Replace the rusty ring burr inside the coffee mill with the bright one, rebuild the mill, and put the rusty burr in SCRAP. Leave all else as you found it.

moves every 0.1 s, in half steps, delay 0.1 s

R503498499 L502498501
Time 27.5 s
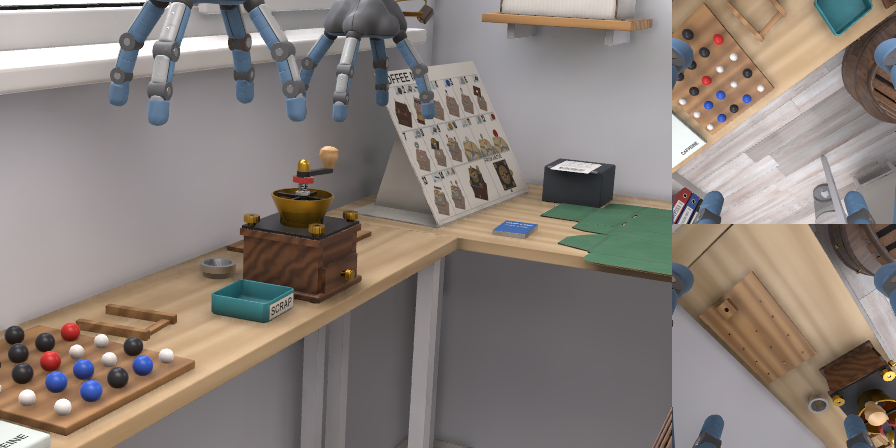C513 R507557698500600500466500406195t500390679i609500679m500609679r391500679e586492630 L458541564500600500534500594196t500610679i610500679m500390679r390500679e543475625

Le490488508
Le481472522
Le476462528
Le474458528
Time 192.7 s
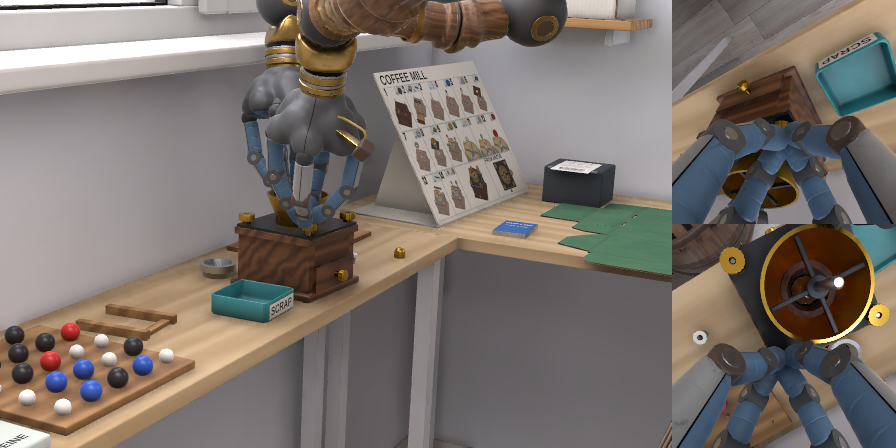C513 R480584657507597476400505491000t500490679i512501681m498507676r486495679e574517707 L488585620493596527507527404003t500512678i508500675m498489678r490501679e525502503

R502510496492402527500i494499496e489482533 L507512508509402471500
R503510495493400525500i493499497r503506499e487480529 L507512510507400470500
R503510495491400524500t500508495i486499492m501493496r510505495e486478526 L507512510507400470500
R503510495491402524500t500513493i479499489m502487492r517504491e486478526 L507512510508402473500
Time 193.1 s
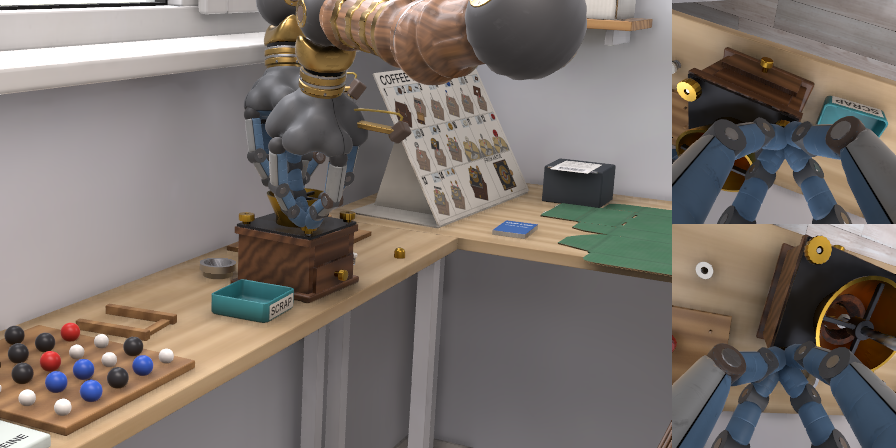C513 R480584658506597476427488433000t500490678i512501681m498508676r486496678e571512715 L488585619493596527568524431003t500513678i508500676m499490678r490501678e545518511

R501510494492402527500t500514493i478499488m502485492r519504490e486478526 L506514511508404473500
R501510494492402527500t500514493i477499487m502484491r520503489 L506514511509404471500t500488493
R502512492491402524500t500514493i476499487r521503489 L505514513509402471500
R502512492491402524500t500514493m502483491 L505514513507402470500
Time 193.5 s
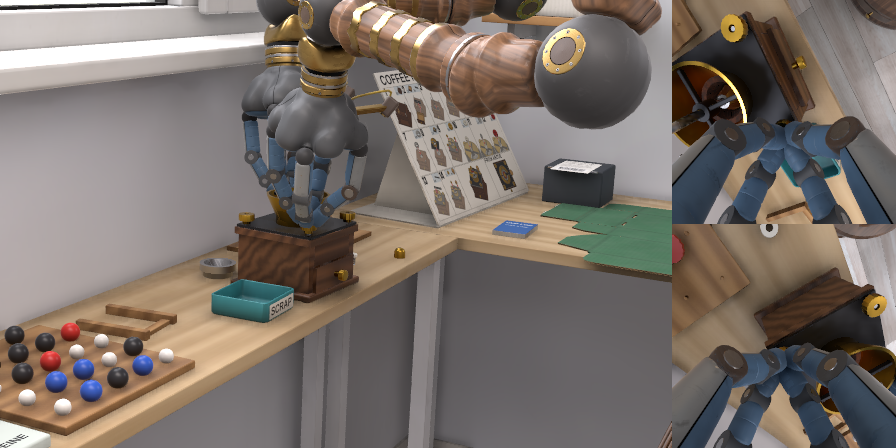C513 R480584658506597476504476403000t500491678i511501681m498507677r487498679e568507721 L488585619493596527600506506003t500512678i508500676m499490678r490501678e562528523

R502512490493402525500 L504514515509404471500e558530569
R502514490493404525500t500515492i476498486r522502488 L502514514508404473500t500490494i489500494m501515491r515499491e549524560
R502514490491404524500 L502512514508404473500t500491495i491500495m501514492r514499492e537518553
R502514490490404526500m502483489 L500510513510406474500t500490494i490500494m501515491r515499491
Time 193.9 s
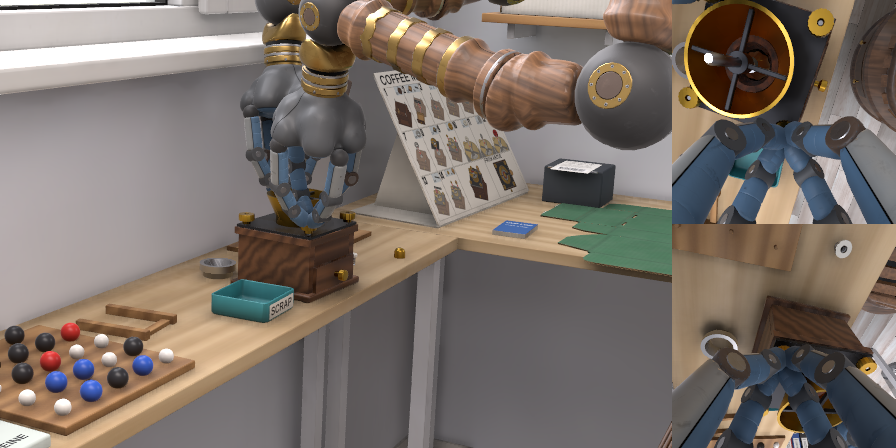C513 R479584658507597476565478427000t500491680i510502682m498507678r487497680e564501726 L489585619493596526576488564004t500512678i508500676m499489678r490501678e572533535

R502512490491410524500t500516491e487478518 L500508513510412474500t500489494i488500493m501516490r517499490e513506524
R504500491495442515500m502482489 L500496513508442484500i487500493m502517490r518499490e498502510
R504490491497482505500t500515492m502483490 L499482513504482495500t500490494i490500494m502515491r516499490e486498496
R503488493499532493500i474498485m502482489r523502486 L500480509500530509500t500497499i499500500m502507497r507501496e475492482
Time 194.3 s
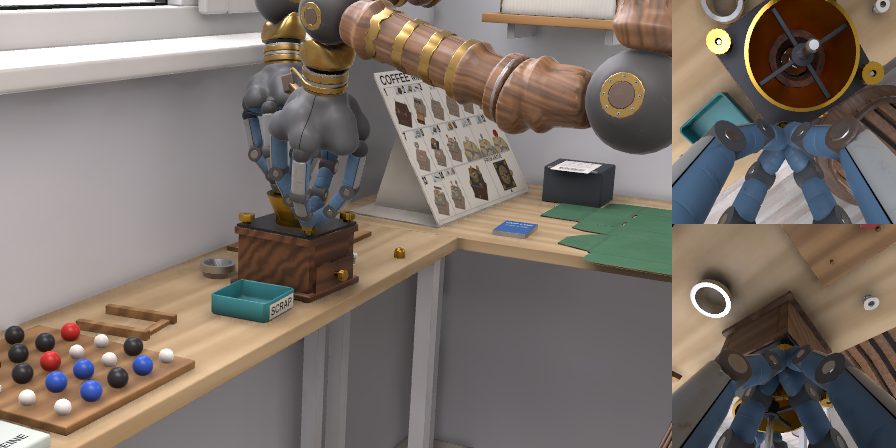C513 R479583658507597476594486470000t500492680i512501683m498507678r487498680e562497729 L488583620494596526533477592005t500511678i507499676m497487679r488500680e572533536

R504490495501572483500r523502487 L502486505497572521500t500499499i502500501m502506497r506501497e469486468
R507494494503590479500t500515491i475499484 L504492502497590525500t500499499r504501498
R505498498506594477500t500514492i477498485m502483490r522502488 L503496497497592525500
R503494499506594477500i478498485m502484490r521502488 L502494496495592524500
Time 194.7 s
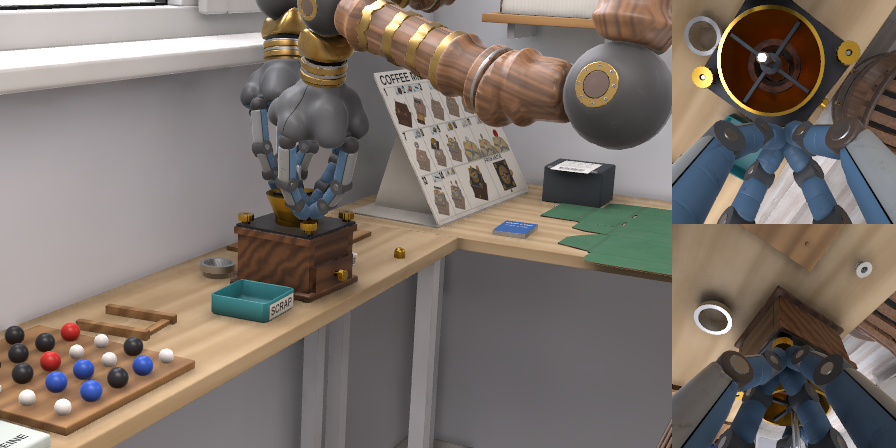C513 R479582657506597475562477425000t500492680i511502682m498507678r487498681e566502726 L488582621493596527578488561007t500513679i509499677m499487680r489501679e563529526

R504488502505594480500t500512493i481498488m502486492r518502490 L498488495494592522500
R504482506506592483500t500505497i490498494m501495497r509502495e524526487 L498480495493592519500
R505476509505590485500t500504497i491497495m501497498r507503496e524524487 L498474495495592515500
R505470509504592486500i491497495e528528482 L499470493496592514500
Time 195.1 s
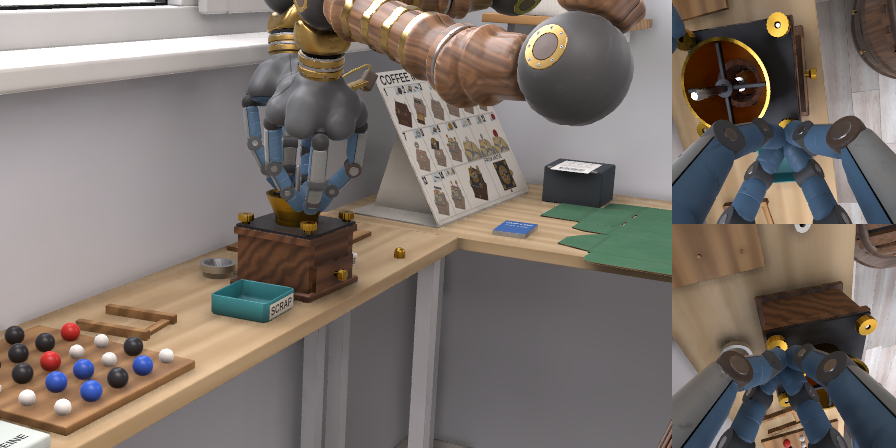C513 R480578658502597476494476403000t500492680i512502682m498508679r486498681e572509722 L488578620497597525600505494007t500513679i509499677m499487680r489501679e545520514

R506468507502594486500t500505497i490497494m501495497r508503495e529530476 L500468491496594514500
R506476505500596485500e523528469 L499474493500596515500
R505484504499592484500m502495497 L500482496502592514500
R503490503499562488500i491498495r508502496 L502490496502560510500
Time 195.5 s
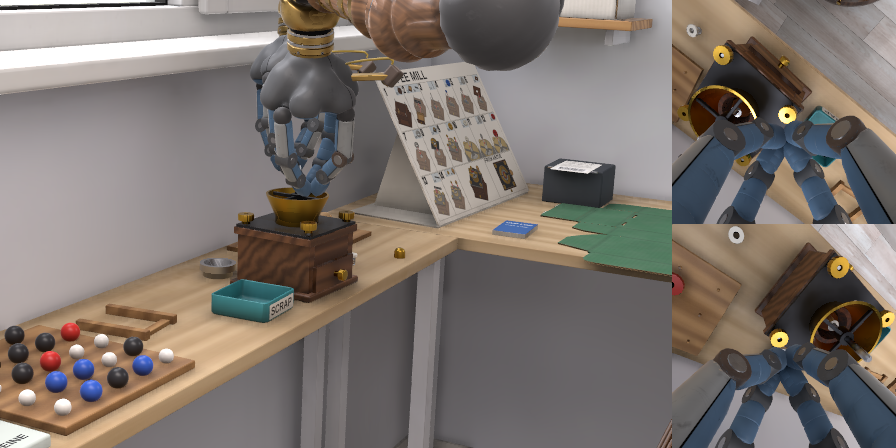C513 R480572659496597477428482433000t500491680i512501682m498508679r486499681e579516716 L488572618503597523569514429007t500513679i509499677m499487680r489501679e526505506

L501496498500522504500
Rm502496498 L502500501
hold
R504500500500500500500
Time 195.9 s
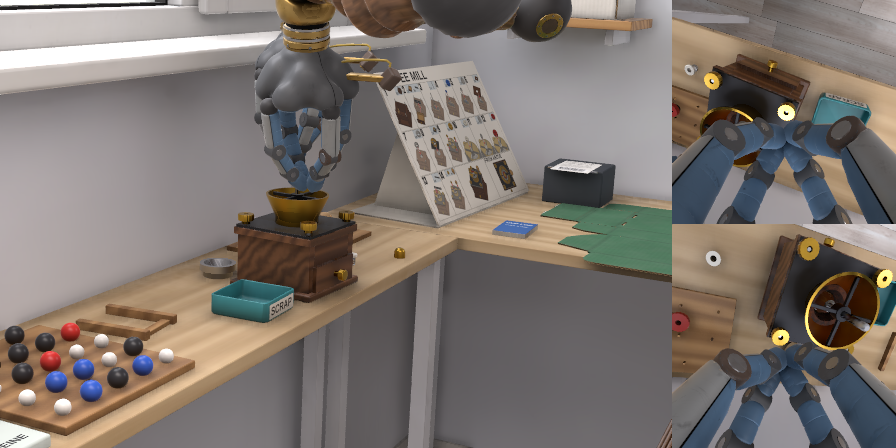C513 R480572660496597478416484448000t500491680i512501682m498508678r486499681e579517715 L488572618504597522554517418007t500513679i510499677m499487680r489501679e524503506

Rt500504497
hold
Rm501496497r507502496 L503500499
Lm501505497
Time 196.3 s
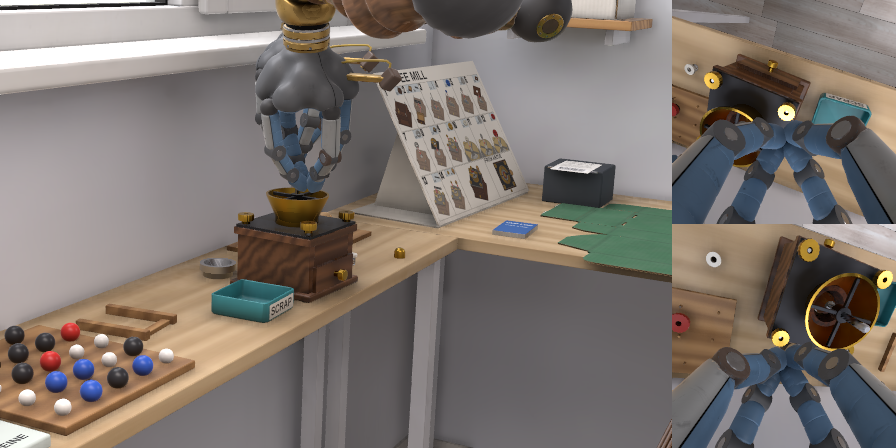C513 R480572660496597478416484448000t500491679i512501681m498508678r486498680e579517714 L488572618504597522555517418007t500513679i510499677m499487680r489501679e524503506

hold
R502498501i492498495m501496498
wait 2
Li500500499
Ri492499496
Rm501496498 Lm500505497
Lr504499497
Li499500500
R502502501500520496500 L502502501502520505500
R501508498496560485500t500503498 L503508503503560517500
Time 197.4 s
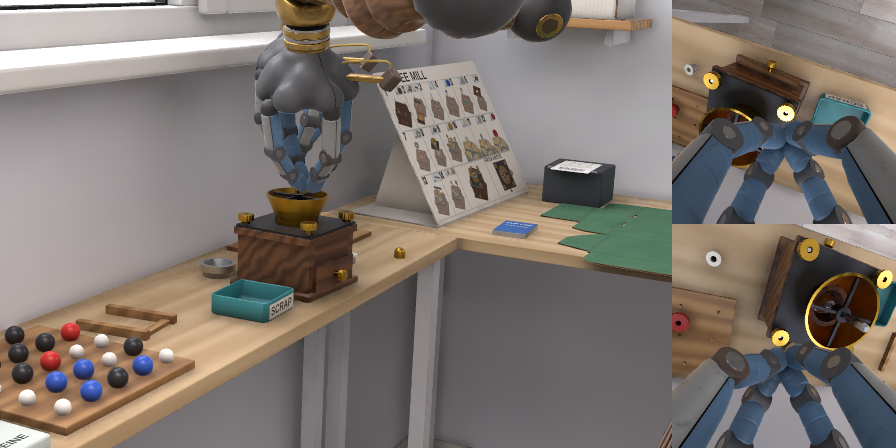C513 R480572660496597478415485450000t500491679i512502681m498509678r486499680e579517714 L488572618504597523553517417006t500513679i510499676m499487679r489501678e523502505

R500516496496588476500 L505514504503588526500r504500498
R498524495496596470500e487508465 L504522506505596531500
R499528493497596468500r506502497e481504469 L505528509505596533500
R499530493499594469500m502497498e482504467 L507530510504594535500
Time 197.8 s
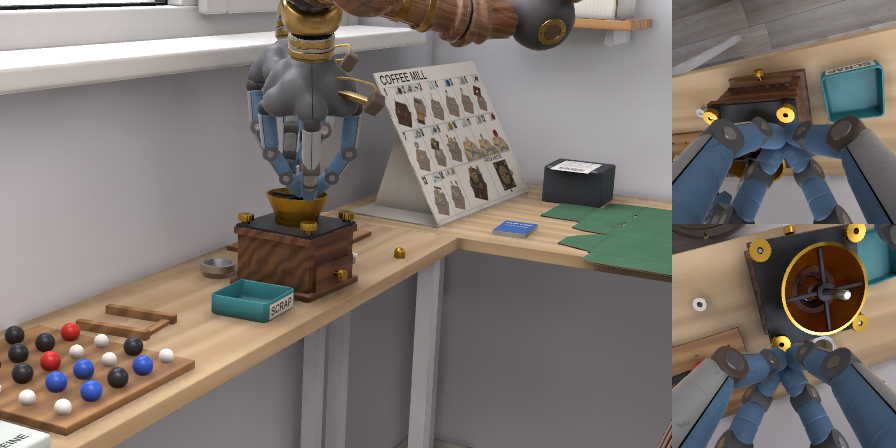C513 R479577658502597476403507522000t500491679i512502681m498509678r486499680e578520705 L488577619498597524477523406007t500513679i510499676m499487679r489501678e512490503

R498528495501594470500e484502468 L505526509502594534500
R499518497503596470500e488502473 L504518506498594532500
R501510498504596473500e494504475 L505510504497594530500
R503504499505596476500i493498496e498506475 L504502502495594529500m501506498
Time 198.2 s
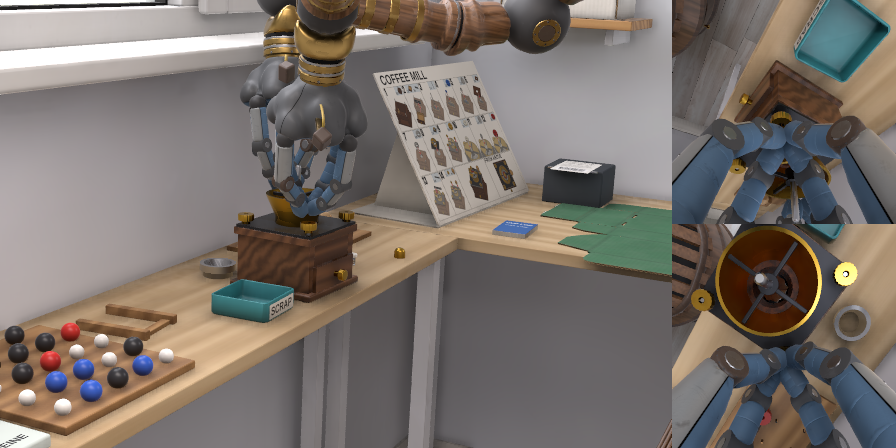C513 R479582657507597475447525581000t500491679i512502681m498509678r486499680e576521699 L488582621493596527415509448007t500513679i510499676m499487679r489501678e499476506

R504500502506596477500m501497498 L504498500494596528500
R504498502506596477500t500503498 L504498500493596525500m501506497
R503506499505576480500 L502504501493576519500
R502518501504538491500 L502518501498536510500
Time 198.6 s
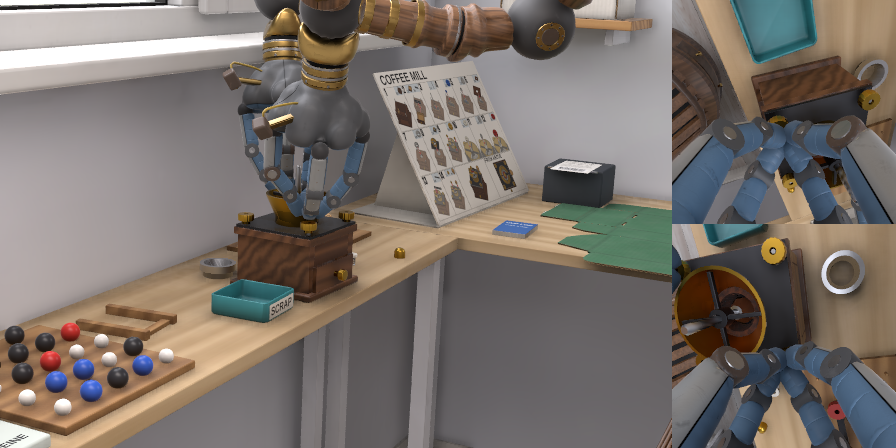C513 R479583657507596474515524596000t500491679i512502681m498509678r486499680e577523693 L488583621493596527401489514006t500513679i510500677m499488679r489501678e485457516

R504522502501490503500 L502522501501490498500
R505514498497442516500e494494517 L503514499503442484500m500503499
R505512498494412523500t500503498i494500497e493494525 L500512500505410474500
R503512499494402523500e491492524 L502510501506402472500t500497498i500498500
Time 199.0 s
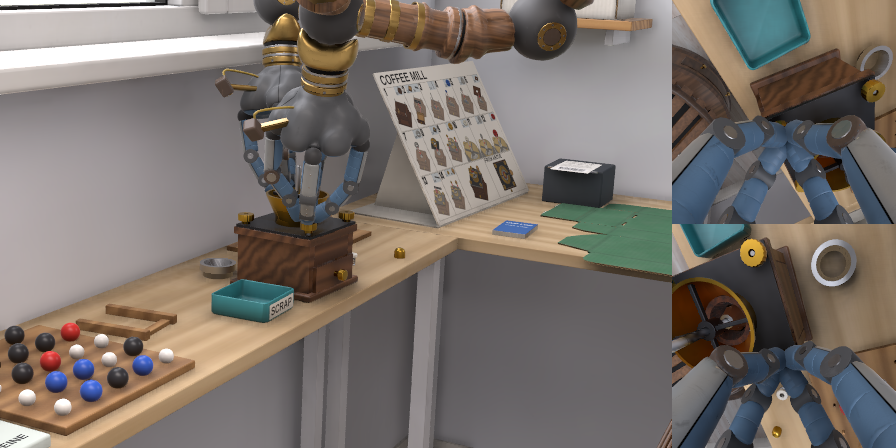C513 R479584657505597475490525596000t500491679i511501680m498508677r486499680e577522696 L488584621493596527401496489004t500514679i510502676m498491677r489502679e492468510

R503510499494400523500e489490524 L501510503506400472500r504499498
R503510499493400525500i495500497e490488526 L503510503506400472500m501501499
R502510501493400525500r505504497e490488526 L505510503506400472500t500494497i497498499m501505497r508499496
R500510500493400525500e490488526 L505508503506400472500t500489495i491498496m501512493r515499492
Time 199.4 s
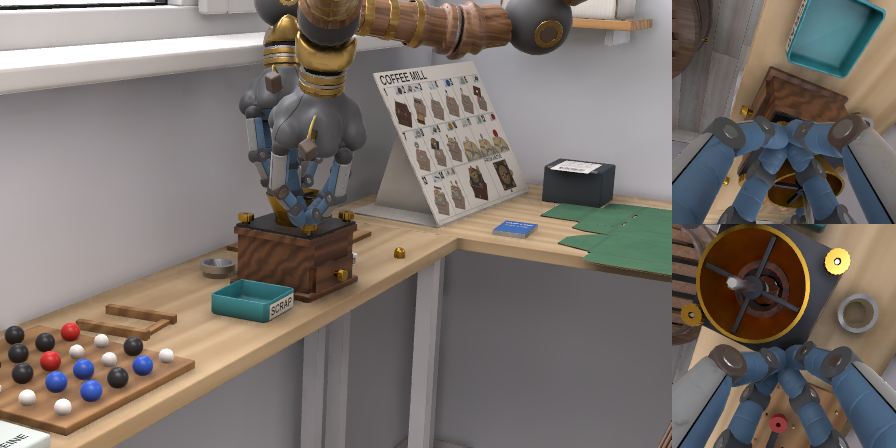C513 R479584657506597475423521561000t500490679i512501680m498506676r486496680e575520701 L488585620493596527436517425005t500514679i508502675m498490677r488502679e510488503

R501510498492400527500m502500500e489486528 L505508504506402472500t500487493i488498494m501517490r519499489
R501510498492400527500i493500498e491484529 L505508504508402473500
R499510497492400527500r504505498e490484526 L504508506508400473500r518499489
R500510496493402525500t500503497i493500497e487484527 L506508507506400472500t500487493i488499494m501517490r518498489
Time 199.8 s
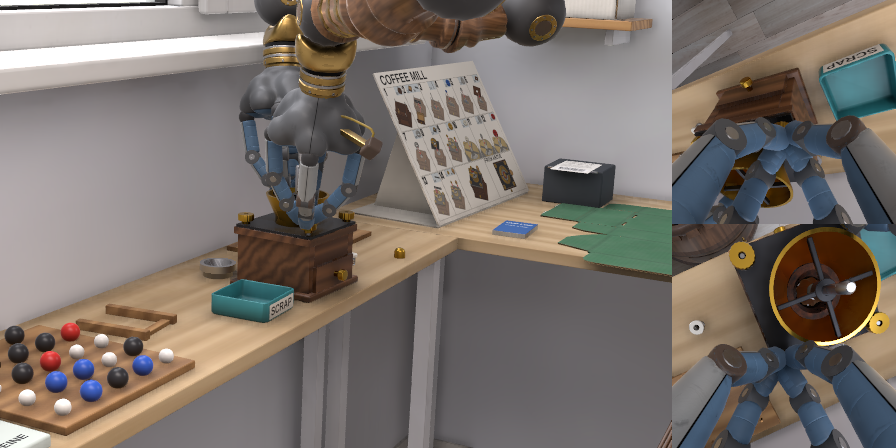C513 R479584658507597476402502480000t500490679i512501681m498507676r486496679e573517708 L488585620493596527518528406004t500513678i507501675m499490678r490502678e529506504

R503510495493402525500e489482528 L506508507506400472500
R503510495492400527500t500508496i487500494m501494497r510505496e489480528 L506508507507400470500
R503510495490400526500t500513494i480499489m501487493r517505492 L506508507509402471500
R503510495491400524500t500515493i477499487m502484491r520505490 L506510507508402473500
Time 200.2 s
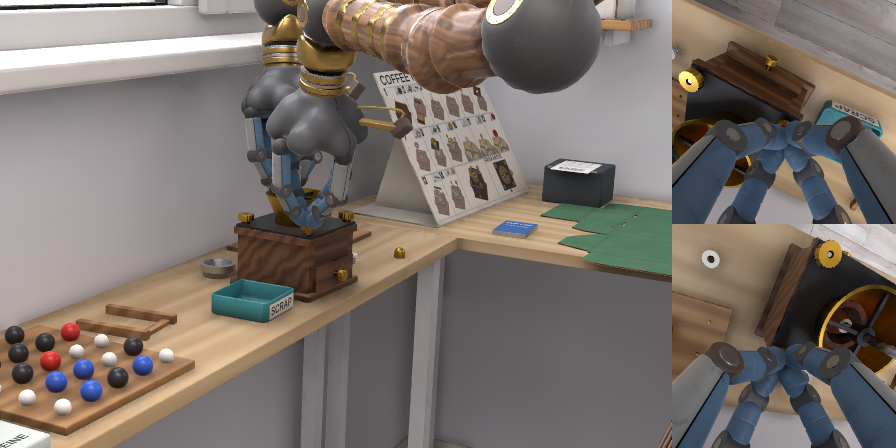C513 R479584658506597476435486425000t500490678i511501681m498507676r486496678e571512715 L488584619493596527576523439004t500513679i508501676m499489678r490501678e549520513

R502512492493400525500t500515493i477499487r520504489 L505510509507400470500e585556573
R502512492492400527500i476499487m502484491r521503489 L505510509507400470500e579548576
R502512492490400526500r521503488 L504510511509402471500e568538571
R502512490491400524500t500514492m502483490 L504510511509402471500i487500492e556528565
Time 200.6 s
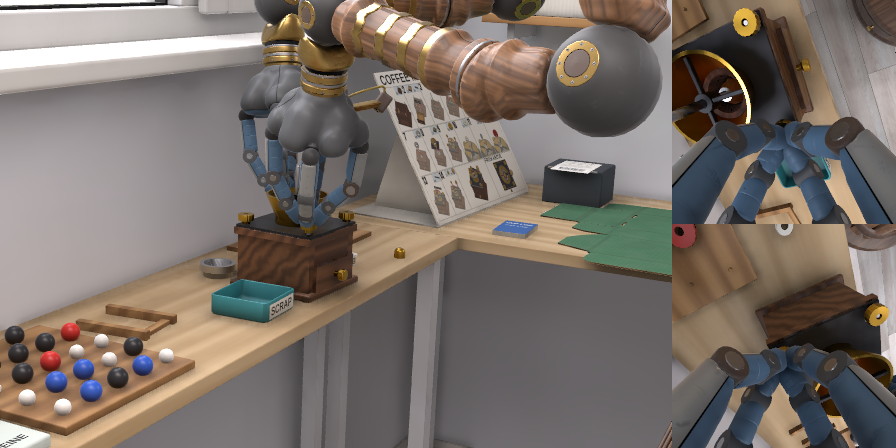C513 R479584658506597476517475405000t500492679i510502682m498507677r487498680e568507721 L488584619492596526598503518004t500512678i508500676m499489679r490500678e566530527

R502514490491400524500i476498486r522502488 L504510511509400471500e546522559
R502514490490402526500t500515492m502482490 L504510511509402471500e537516553
R502512490492406527500i476498486 L501508512508406473500e525512540
R502510490492416523500r522503487 L499502511508418477500e510506522
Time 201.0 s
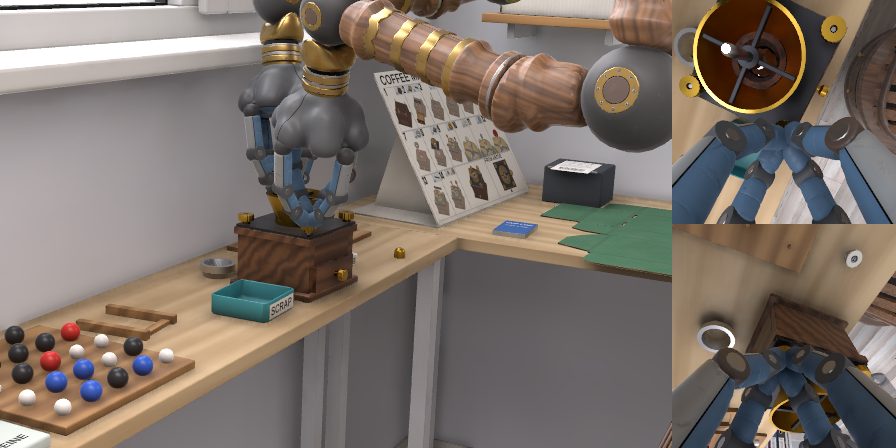C513 R479583658506597476580481443000t500491680i510502682m497507678r487497681e564501726 L489584619493596526559483579004t500512678i508500676m499489679r490500678e573533536

R502498490494450513500t500516491i475498486r523503486 L498490510506452487500e496500505
R504488491497492503500 L498482510503492499500e484496492
R505488494502540492500i474498485 L499482506499540511500e475492477
R505492494504576482500 L502486505497576521500t500490494i489501493m502518489r517500489e465486466
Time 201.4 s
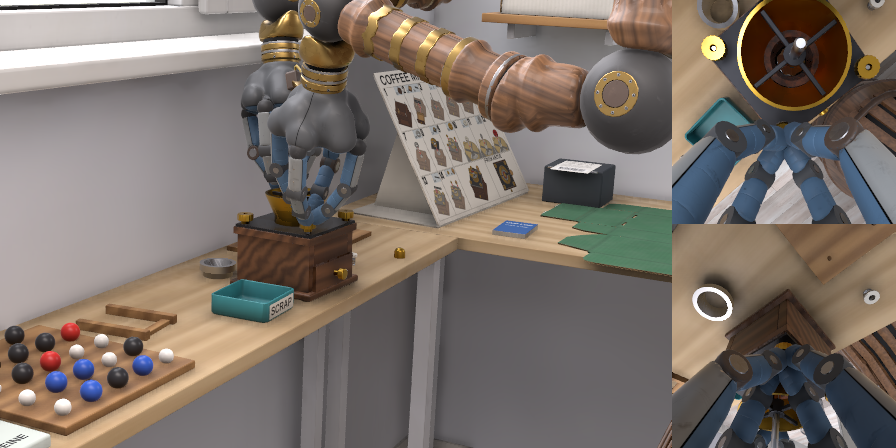C513 R479582658507597476584482449000t500492680i511502683m498507678r487498681e563500727 L488583620494596526554481582005t500512678i507499676m498488679r490500679e570533534

R503492497503592479500 L504488502497590525500t500497498i499500499m501509495r507500496e458482458
R505490503505594480500t500515491i476498483 L502488496495592524500t500499499i502499501m501505498r503500498
R506486505505594480500 L501484494494594522500i501499501r503500498
R505478504506594483500 L498478495494594517500m500505497
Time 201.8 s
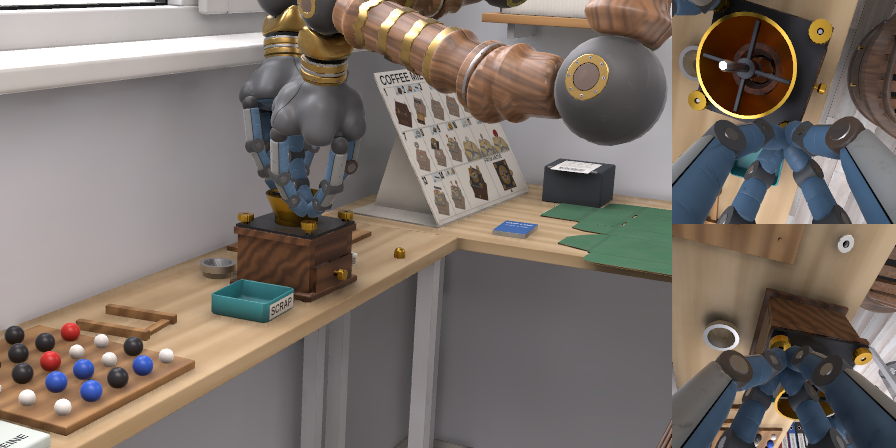C513 R479580658504597475535475410000t500492680i510502682m498507678r487498681e569506723 L488580620494596526593496535007t500514679i509500676m499488680r489501679e558527523

R504474506505594485500t500509495i484498491m502490494r515502492e523524484 L496474494495594515500
R506474507503594484500t500505497i491497495m503496498r508502496 L499472493497594516500
R506474507502596486500r508501496 L499472493498594514500
R505478504500596485500t500505497 L500478496500596515500i500500499
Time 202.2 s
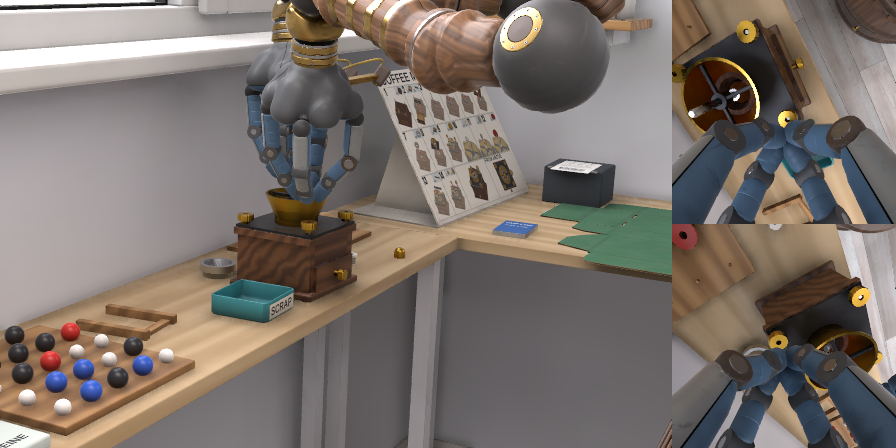C513 R479574659498597477454479414000t500491680i512502682m498508679r486498681e576513718 L488574619501597523589510455007t500514679i509500677m499487679r489501679e539516512

R505484504498596481500m503496497 L500484496501596518500
R504492502498568486500i490497494r508502495 L502490496501568512500m500505497
R503498499500526496500e498502495 L501496498502526505500
Rt500505497 L502500501502504501500
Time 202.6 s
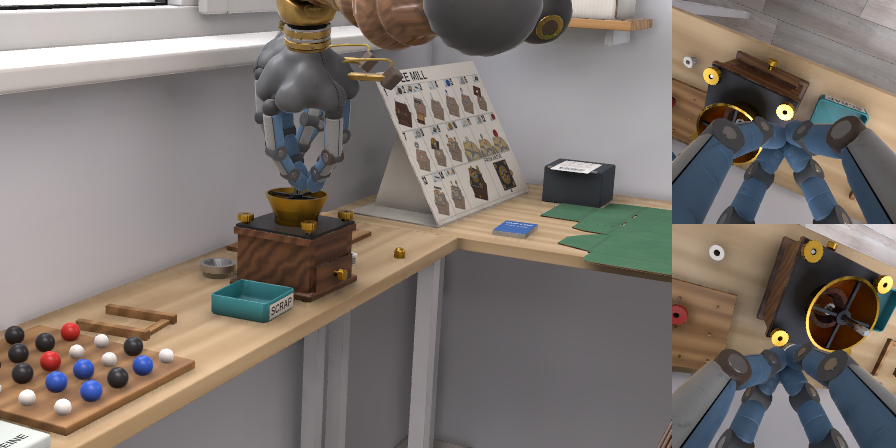C513 R479572659496597478417484447000t500492680i512502682m498508678r486498681e579518713 L487572618504597522555517418007t500514679i510500676m499487679r489501679e527506507

Ri491497495
R504498502500500500500m502496498
Rr508502496
Ri491498495
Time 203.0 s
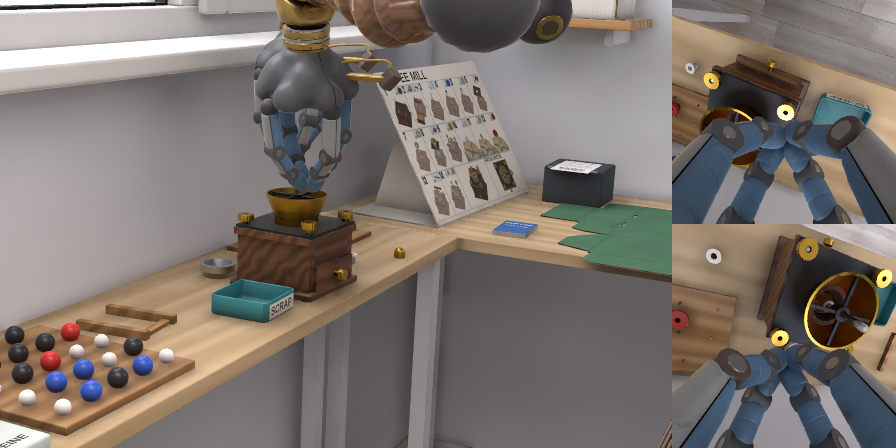C513 R480572660496597478417484447000t500492680i512502681m498508678r486498680e579517713 L487572618504597523555517418007t500514679i510500676m499487679r489501679e527506507

R502500501
Rt500504497r507502496
hold
R502504501499522493500 L504502502501524507500
R501512498498564481500 L505512504504564520500i499499500
R499522493497592472500 L506522507504590530500
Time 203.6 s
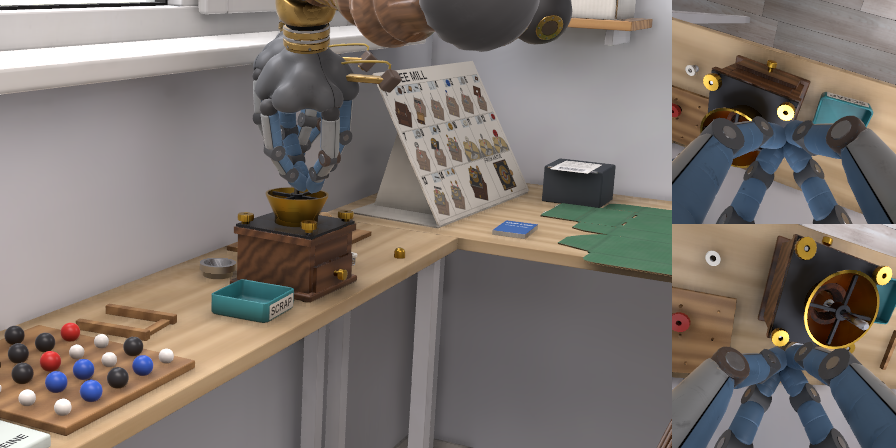C513 R479573660497597478406490468000t500491679i512501681m498508678r486498680e579519710 L488573619502597523534521408007t500514679i510500676m499487679r489501679e524503505

R498534490496600465500i492497495e482506463 L507532510504598535500
R497536492498600466500m501497497e479500468 L506536511503600537500
R498530495502598468500e483500470 L505530509501598536500
R499524497502590472500m501497498 L506522507500590533500
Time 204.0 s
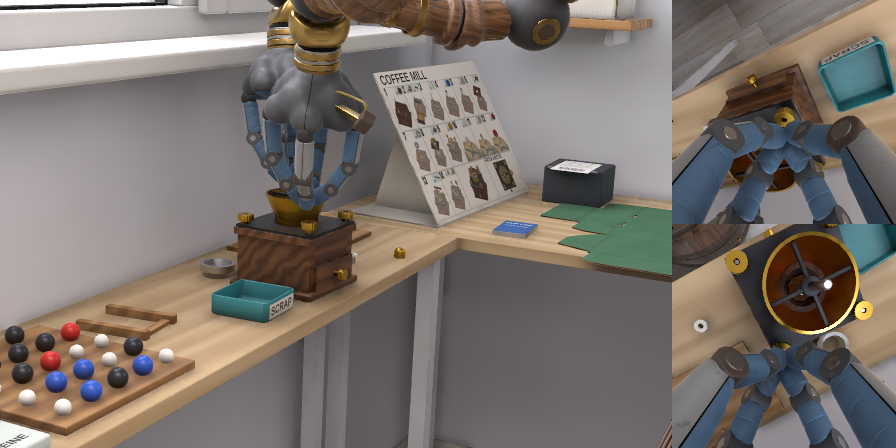C513 R479580658505597476407513534000t500491679i512501681m498508678r486498680e575520702 L488580621495597525464522409007t500514679i510500676m499487679r489501679e511490503

R501524498501554483500 L506524505500554520500
R504526500502510496500i492498496 L504526502500510504500
R504518502499462513500r506502497 L504516500503460488500
R503516499494422522500t500504498r504503498 L504510500506422477500t500496498i497500499m500508496r507500496
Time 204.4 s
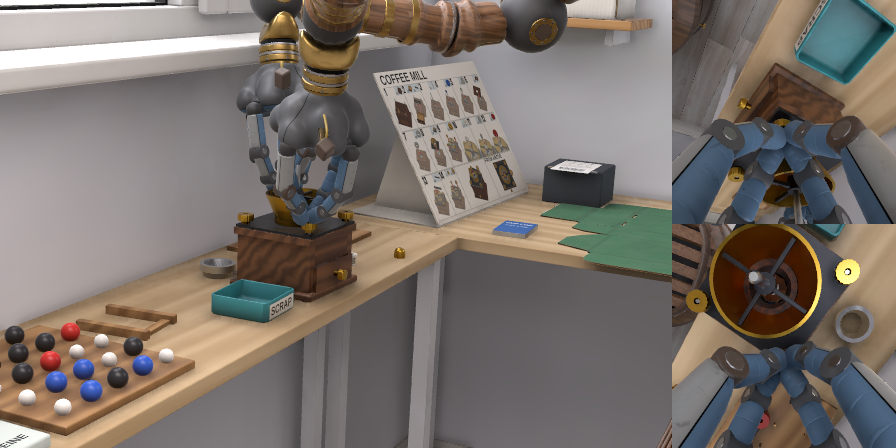C513 R478583658507597475417519553000t500491679i512501681m498509678r487497678e575520700 L488584621492596527444518419006t500513678i509499676m499487679r489500679e511489503

R501516498493406525500e492488527 L504510500506406472500t500491495i491500495m500515491r514500492
R500516500493402525500t500504497m501497498e490486531 L504510502507404470500t500489493i487501492m500520488r518500489
R500516500493402525500t500504497r503506499e491488529 L505510504509404471500t500489494
R498514499492402527500e490486526 L506510505506404472500t500493497i492501496m501514493r512500494
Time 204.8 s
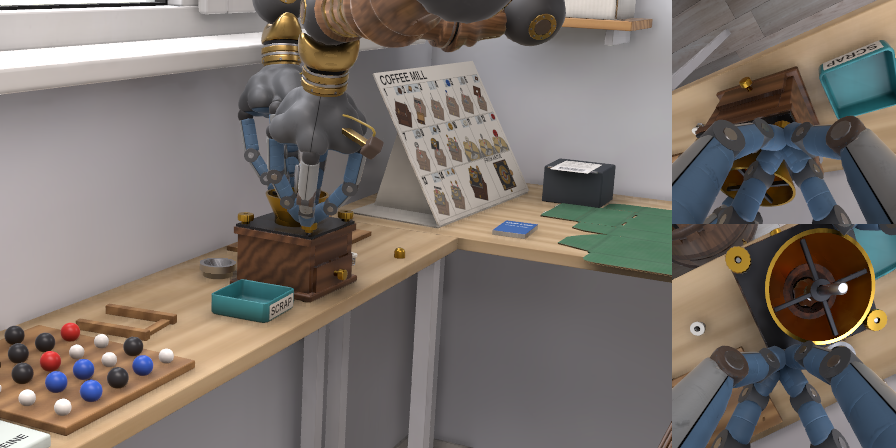C513 R479584657507597476400506492000t500489679i512500681m498508677r488494677e573517707 L488584620492596527506528404004t500511677i508499676m499488679r491500678e530506504

R498514499492402527500i493499496r501508500e490484526 L506510505506404472500t500496499i497501499m501509496r507500497
R498514499493404525500t500504497 L506510505507402470500
R498512499493404525500 L506512507507402470500
R497512501490402526500t500499499i498499498m501503501r492507503 L504510506508404473500t500496498i495501498m501511494r508501495
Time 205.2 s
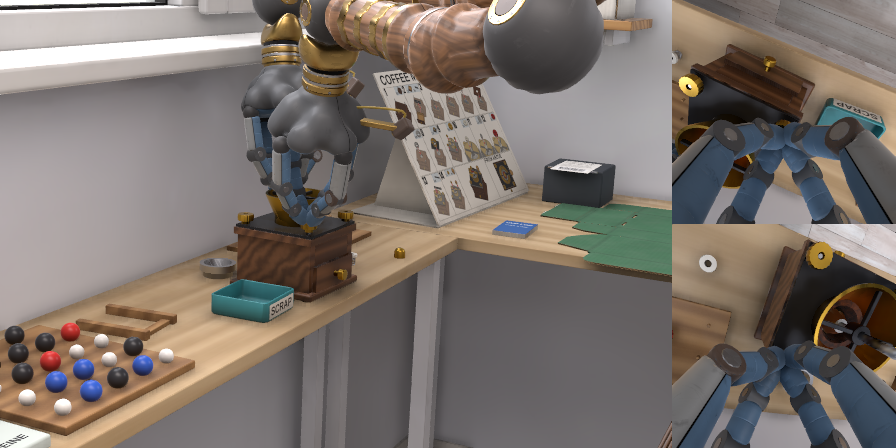C513 R479584657507597476439485422000t500489678i512500680m498508677r488495676e570513712 L488584620492596527579522443005t500511678i509499677m499487680r490499679e549521513

R497512501490402526500t500496500i497499499m501501501r494506503e487478529 L503510508508404473500t500495497i494501497m501512493r509501494
R496510498492402527500i496499499m501499501r495506503e486476531 L505508509509404471500t500494497i493501496m501513493r510501494
R497506497492404527500t500495501r495505504e486476526 L504506511508406473500t500493496i492501495m501514492r512500494
R502494496494434517500i495500498m501496500r494504503 L502494510506436483500t500492495i491501494m501515491r513500493e531516538
